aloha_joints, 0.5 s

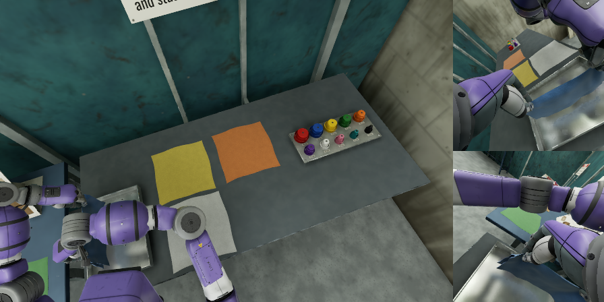R joints 152 0 -72 79 112 -74 -4, 429 202 176, 0 0 -100, 0 100 0, 0, tips 15 41 125, 23 54 125, 8 53 126, -10 43 55. L joints 152 35 -80 50 126 -103 -60, 600 202 183, 0 0 -100, 0 100 0, 0, tips 15 -43 122, 17 -57 123, 6 -45 62, -10 -44 55. Torso joints 190. Base. Camera 205 -284 989, 46 -8 -88, -30 -95 -8
[2.655, 0.613, -1.404, 0.869, 2.202, -1.804, -1.051, 0.00, 0.015, -0.043, 0.122, 0.017, -0.057, 0.123, 0.006, -0.045, 0.062, -0.010, -0.044, 0.055, 2.657, 0.004, -1.256, 1.386, 1.951, -1.285, -0.064, 0.00, 0.015, 0.041, 0.125, 0.023, 0.054, 0.125, 0.008, 0.053, 0.126, -0.010, 0.043, 0.055, 0.190, 0.000, 0.000, 0.000]

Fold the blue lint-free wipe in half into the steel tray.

[2.646, 0.632, -1.400, 0.874, 2.197, -1.808, -1.066, 0.00, 0.018, -0.063, 0.112, 0.020, -0.038, 0.114, 0.006, -0.045, 0.062, -0.010, -0.044, 0.055, 2.652, -0.020, -1.263, 1.368, 1.940, -1.276, -0.063, 0.00, 0.018, 0.066, 0.114, 0.021, 0.044, 0.121, 0.005, 0.040, 0.119, -0.010, 0.042, 0.056, 0.190, 0.000, 0.000, 0.000]
